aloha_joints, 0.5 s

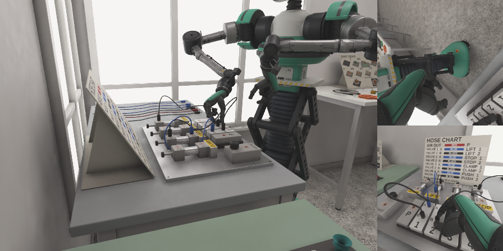R joints 78 46 -114 118 6 -61 150, 471 -65 71, 31 52 -79, 87 -49 2, 2, tips 16 35 124, 16 61 125, 7 44 69, -10 40 61, -21 40 54. L joints 76 40 -84 110 -77 85 17, 346 24 151, 7 -66 -75, 72 -48 49, 15, tips 15 -26 124, 15 -67 125, 7 -43 74, -10 -40 66, -21 -39 59. Torso joints 351. Base. Camera 1258 493 365, -70 -64 -31, -67 74 0
[1.327, 0.706, -1.465, 1.920, -1.336, 1.489, 0.292, 0.15, 0.015, -0.026, 0.124, 0.015, -0.067, 0.125, 0.007, -0.043, 0.074, -0.010, -0.040, 0.066, -0.021, -0.039, 0.059, 1.365, 0.799, -1.984, 2.055, 0.102, -1.059, 2.611, 0.02, 0.016, 0.035, 0.124, 0.016, 0.061, 0.125, 0.007, 0.044, 0.069, -0.010, 0.040, 0.061, -0.021, 0.040, 0.054, 0.351, 0.000, 0.000, 0.000]

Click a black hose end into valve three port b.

[1.329, 0.706, -1.464, 1.922, -1.335, 1.490, 0.294, 0.15, 0.015, -0.025, 0.125, 0.015, -0.067, 0.125, 0.007, -0.043, 0.074, -0.010, -0.041, 0.067, -0.021, -0.039, 0.059, 1.498, 0.979, -2.009, 2.222, 0.195, -1.033, 2.528, 0.16, 0.015, 0.026, 0.124, 0.015, 0.068, 0.126, 0.007, 0.044, 0.073, -0.010, 0.040, 0.065, -0.021, 0.039, 0.059, 0.350, 0.000, 0.000, 0.000]
